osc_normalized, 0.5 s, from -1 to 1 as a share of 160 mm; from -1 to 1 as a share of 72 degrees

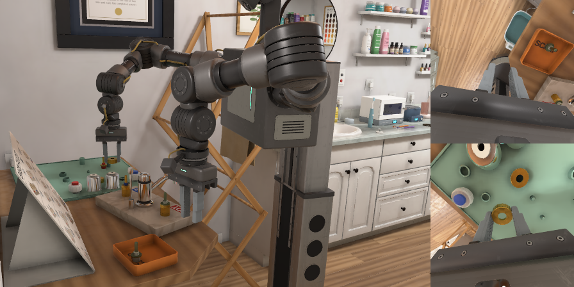R 488 -377 85, -1 0 -100, 98 -19 -1, 36. L 402 375 165, 0 0 -100, 43 -90 0, 28. Base. Camera 663 1221 550, -34 -91 -24, -94 34 3

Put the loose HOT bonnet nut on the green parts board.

[0.026, -0.111, -0.343, 0.001, -0.002, -0.256, 0.52, 0.000, 0.000, 0.000, 0.000, 0.000, 0.000, 0.49, 0.000, 0.000, 0.000]
